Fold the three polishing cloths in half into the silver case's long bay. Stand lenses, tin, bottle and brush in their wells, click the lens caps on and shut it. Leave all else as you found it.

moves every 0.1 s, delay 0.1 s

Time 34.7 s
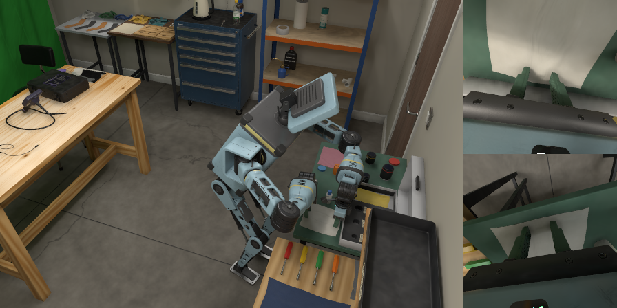C539 R595842553512599494538500592033e555773488 L627843539497600501538500593033e649778613

R500503500500500500495 L500503500500500501495
hold
R500502500500500500496 L500503500500500500496
hold
R500502500501500500495 L500503500500500500495
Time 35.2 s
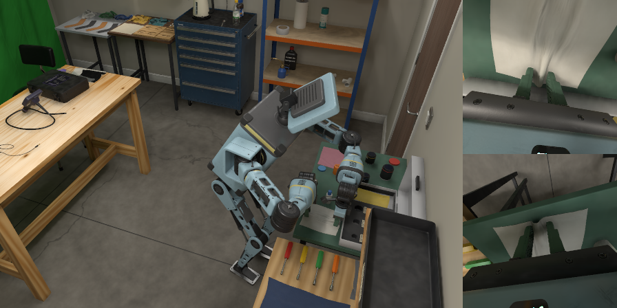C539 R595842553512599494538501593025e555773488 L627843539497600501538500592025e649779613

hold
R500503500500500500496 L500503500501500501496
hold
R500502500501500500495 L500503500500500500495
hold
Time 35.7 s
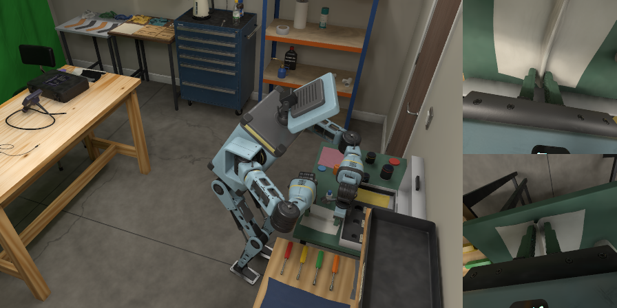C539 R595842553512599494538501593013e555773488 L627843539497600501538500592013e649779612

R500502500500500500497 L500503501500500500496
hold
R501503501500500500497 L500503501500500500497
hold
R500502500501500500495
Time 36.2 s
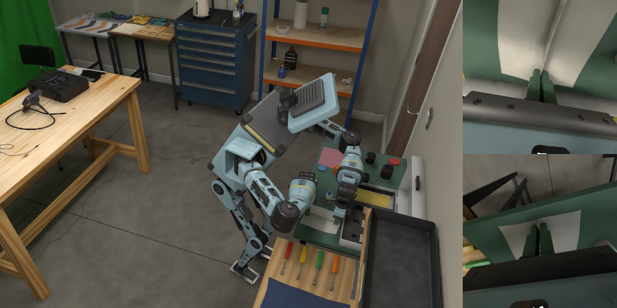C539 R595842553512599494538501593004e555773488 L627843539497600501538500592003e649779613

L500503500501500501500
hold
hold
hold
R500503500
hold
hold
R500502500
hold
hold
R500503500
hold
hold
R500502500
hold
hold
hold
R500503500
hold
hold
R500502500
hold
hold
R500503500
hold
hold
R500502500
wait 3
R500503500
hold
hold
R500502500
hold
hold
R500503500
